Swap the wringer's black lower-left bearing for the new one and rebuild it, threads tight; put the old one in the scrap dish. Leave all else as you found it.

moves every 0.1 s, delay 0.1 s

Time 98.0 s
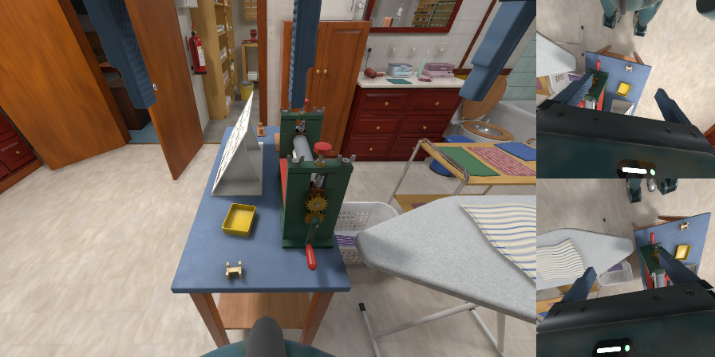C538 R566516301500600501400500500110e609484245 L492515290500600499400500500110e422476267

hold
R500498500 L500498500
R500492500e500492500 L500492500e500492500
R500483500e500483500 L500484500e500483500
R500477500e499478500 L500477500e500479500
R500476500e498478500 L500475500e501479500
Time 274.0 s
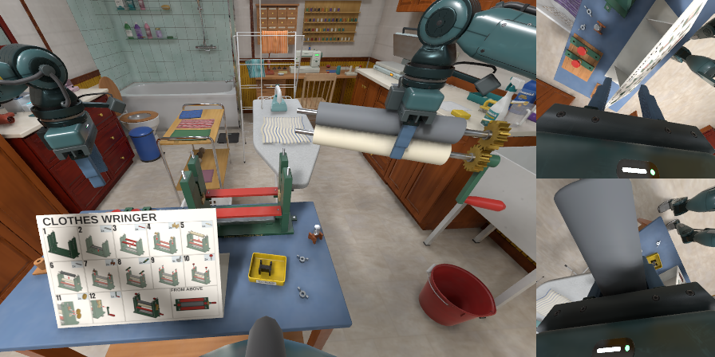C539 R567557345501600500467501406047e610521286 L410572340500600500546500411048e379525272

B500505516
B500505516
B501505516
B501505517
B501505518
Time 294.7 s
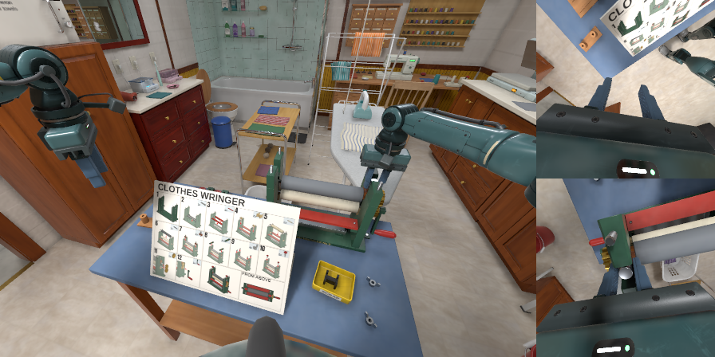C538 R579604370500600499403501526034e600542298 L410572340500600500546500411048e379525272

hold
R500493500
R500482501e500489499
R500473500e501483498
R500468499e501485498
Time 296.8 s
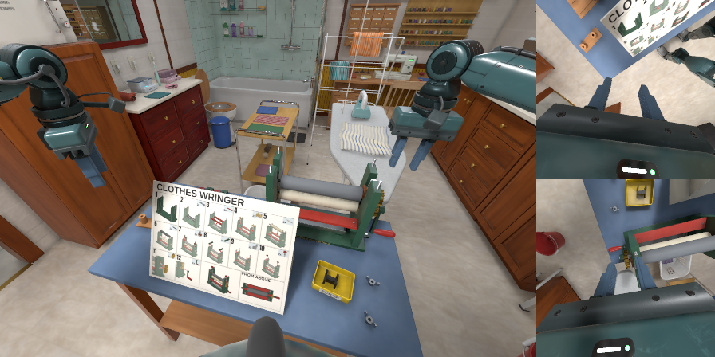C538 R579571350500600500403500526034e614528283 L410571340500600500546500411048e379525273

B498517458
B498521449
B498524441
B497527434
B497529429
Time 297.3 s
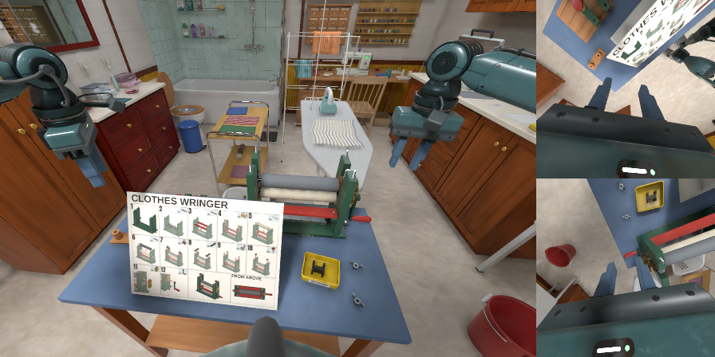C538 R580571350500600500403500526034e614529281 L410571340500600500546500411048e379525275

B497530426
B497531424
B497532422
B498531424
B498530427
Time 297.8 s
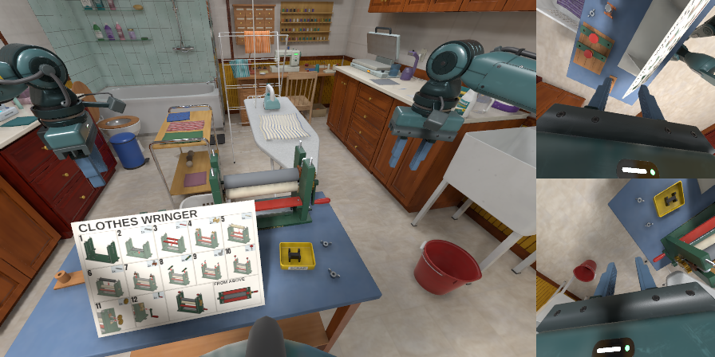C538 R580571350500600500403500526034e615529281 L410571340500600500546500411048e379525276

B498528432
B497526436
B497522444
B498519452
B499516462
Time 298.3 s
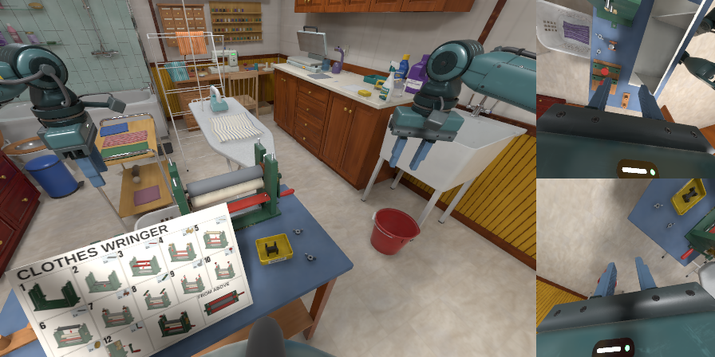C538 R580571350500600500403500526034e615529283 L410571340500600500546500411048e379525274

B499511472
B499507483
B499503493
hold
hold
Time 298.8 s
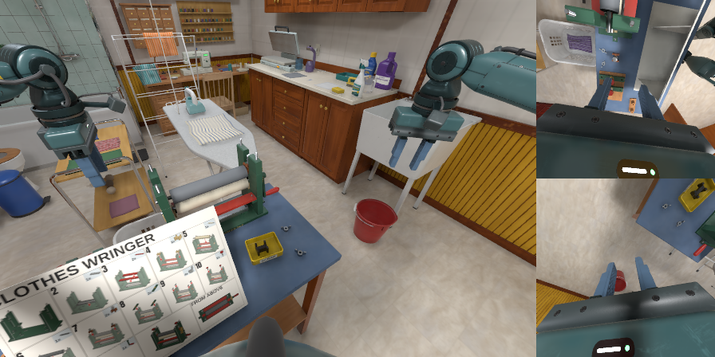C538 R580571350500600500403500526034e614529285 L410571340500600500546500411048e379525272

hold
hold
hold
L498513501500491500500
L495527502500481500496
L493539503500474500500
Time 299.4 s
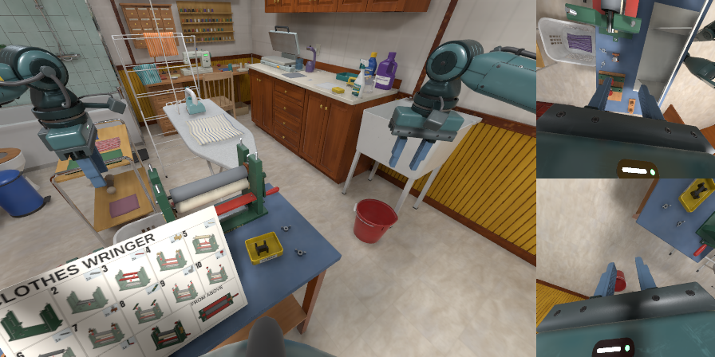C538 R579571350500600500403500526034e614529285 L409575341500600499554500416048e378527272

L491547504501468500494
L491550504501466500500
L491550504500466500497
L491550504500465500500e502512505
L491550504501465501500
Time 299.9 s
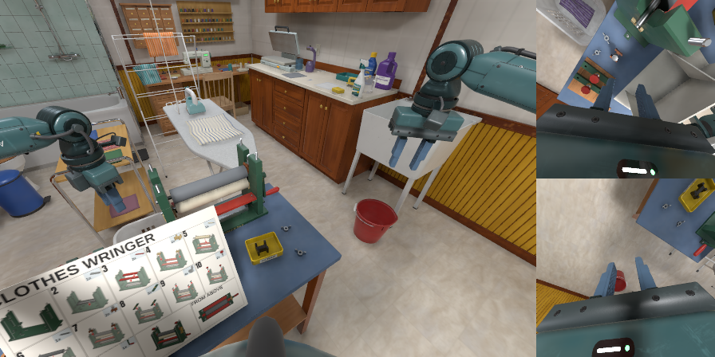C538 R580571350500600500403500526034e614529285 L404605343501600499595499470038e378535274

L491550504501466501500
L491550504501466500500
L491550504501465500500
L492548504501466500497
L493541503501472500500
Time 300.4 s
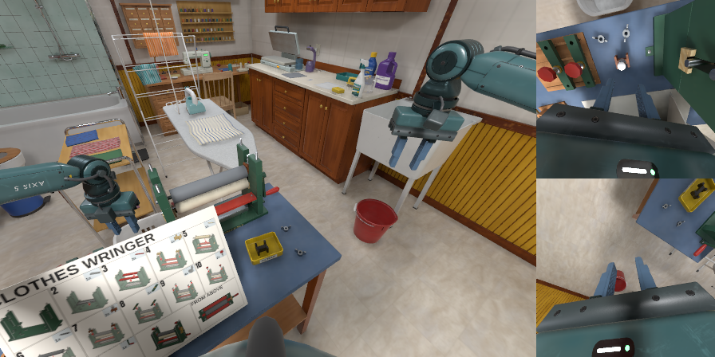C538 R580571350500600500403500526034e614528285 L400630345500600499596500529037e382546280

L495530502501479501500
L497516501500488501500
L499504501500496500500
hold
hold
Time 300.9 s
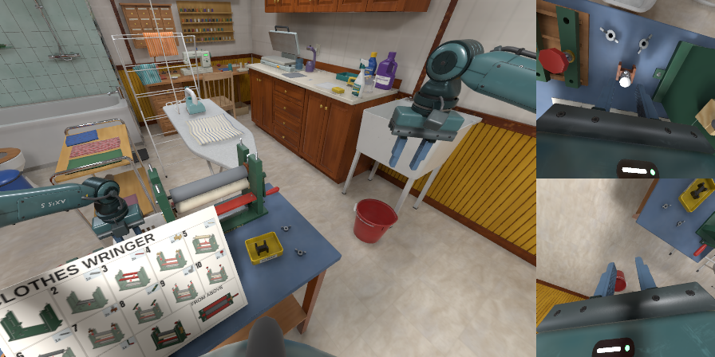C538 R580571350500600500403500526034e614528284 L398641346500600500584500554035e384550282

L500500500
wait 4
L501500501
hold
hold
hold
L499511501e504502503
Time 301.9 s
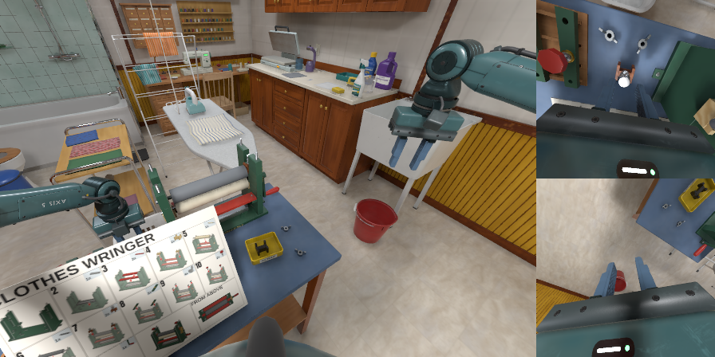C538 R580571350500600500403500526034e614528285 L398641347500600500584500554035e384550282

L498521501
L499522501
L500518501
L500510500
hold
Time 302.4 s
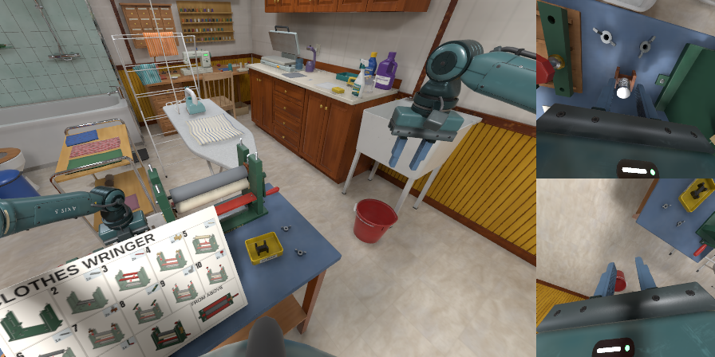C538 R580571350500600500403500526034e614529285 L397651347500600499584500554035e388555285

hold
L500499500501500500465
hold
L500500500
hold
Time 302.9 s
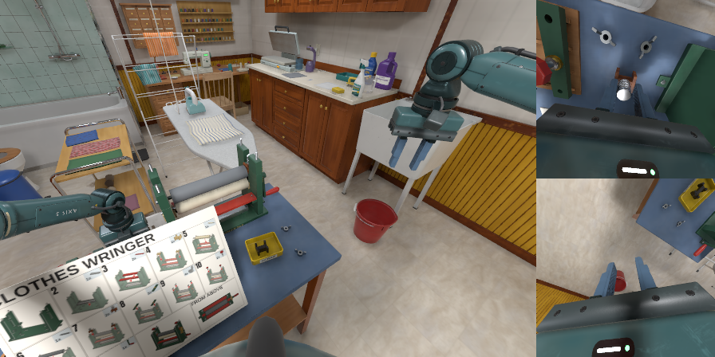C538 R580571350500600500403500526034e614529285 L397650347500600500584499554021e387555284

hold
hold
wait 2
L500491500
L500480501
L500468501
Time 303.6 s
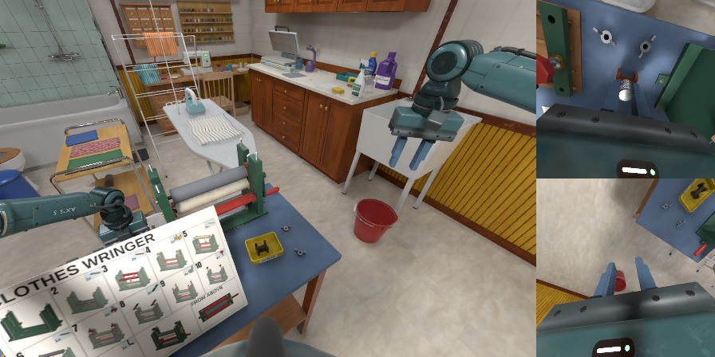C538 R580571350500600500403500526034e614529284 L397646347500600501584500554020e386552283

L502459501
L503453502
L504451503
L506452504499500500500
L507451505e499480498
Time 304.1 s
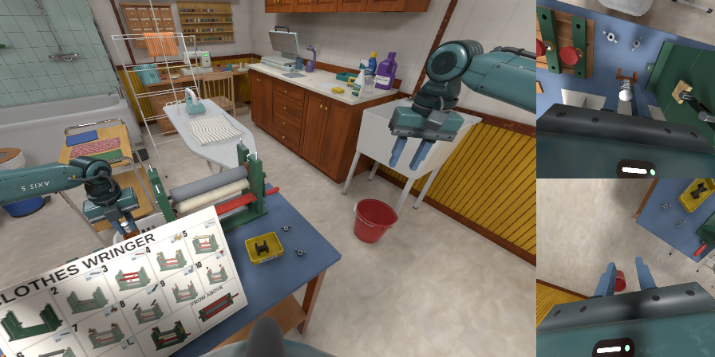C538 R580571350500600500403500526034e614529285 L399621348500600500584500554020e381542279

L509452507e502479501
L511453508e504481503
L514454509e506483505
L516454511e509483508
L519456514e513483511
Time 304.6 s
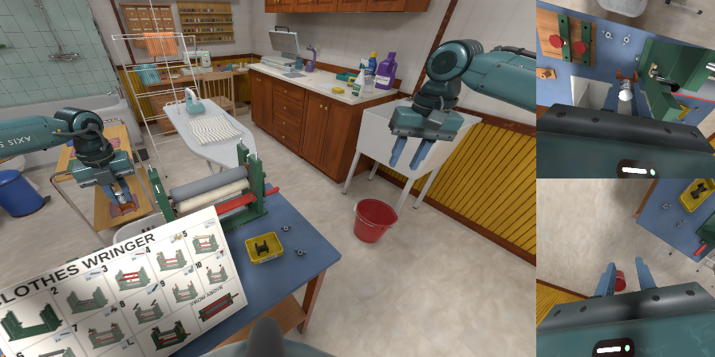C538 R579571350500600500403500526034e614529285 L406595353500600500585500553020e384531281

L521459516e517483514
L525464518
L527471518
L524483516
L519496514
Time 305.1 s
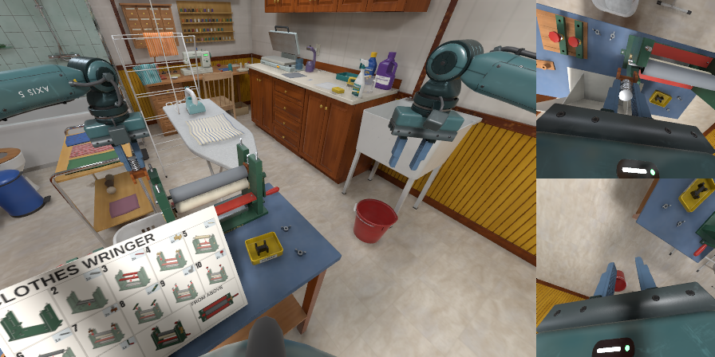C538 R579571350500600500403500526034e614528285 L420577362500600499585500553020e395524290

L512506509
L506511505
L503510502
L502508501
L501504501
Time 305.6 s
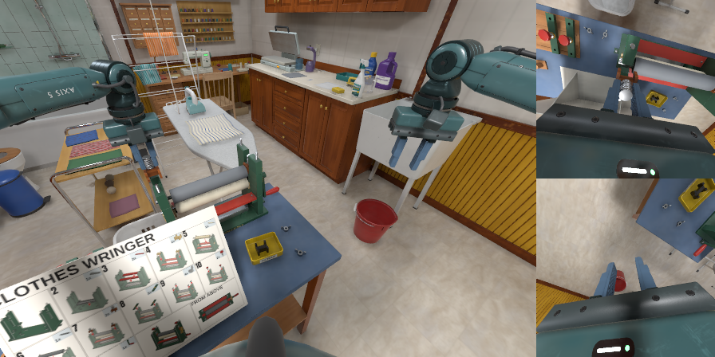C538 R580571350500600500403500526034e614528285 L423581365500600500585500553020e399526294

hold
hold
hold
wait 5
L497501503
L495503505500501500500
